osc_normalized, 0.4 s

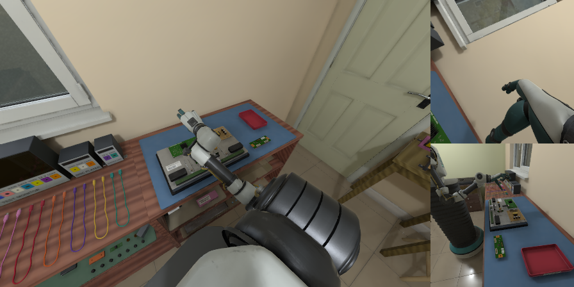R 547 -376 265, 66 -39 -64, 73 16 66, 96, tips 15 -12 123, 23 106 124, 6 106 125, -10 40 66, -21 39 60. Base. Head -46 46. Camera 51 -62 713, 48 -50 -72, -72 -70 0

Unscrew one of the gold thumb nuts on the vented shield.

[-0.064, 0.010, -0.222, 0.437, 0.331, -0.146, -1.00, 0.000, 0.000, 0.000, 0.000, 0.000, 0.000, 0.000, 0.000, 0.000, 0.000, 0.000, 0.000, 0.000, 0.000, 0.000, 0.000, 0.000, 0.000, 0.000, 0.000]
